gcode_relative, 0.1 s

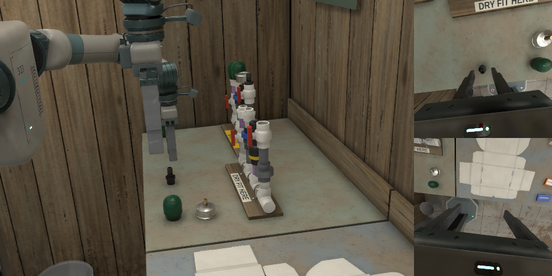R 417 -314 397, 0 0 -100, 0 -100 0, 128. L 446 284 107, 0 0 -100, 4 -100 0, 50. Base. Camera 440 -1114 682, 8 93 -36, 99 -11 -6

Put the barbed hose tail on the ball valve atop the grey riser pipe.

T2 G91 G1 X-0.9 Y-0.1 Z-4.0
